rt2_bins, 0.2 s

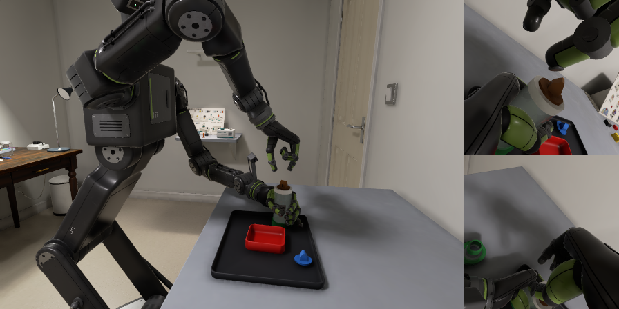R 478 -53 160, 1 1 -100, 97 26 1, 17, tips 15 24 124, 15 69 125, 6 43 74, -10 40 66, -21 39 60. L 490 -150 62, 10 -98 -15, -99 -10 0, 1, tips 16 -31 121, 21 -49 124, 4 -46 121, -13 -48 121, -28 -85 110. Base. Camera 435 -788 345, -13 97 -20, 99 14 0

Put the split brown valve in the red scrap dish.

0 128 111 135 129 130 55 210 128 128 128 128 128 128 128 128 128 128 128 128 128 128 128 128 128 128 128 128 128 255 128 128 128 128 128 128 128 128 128 128 128 128 128 128 128 128 128 128
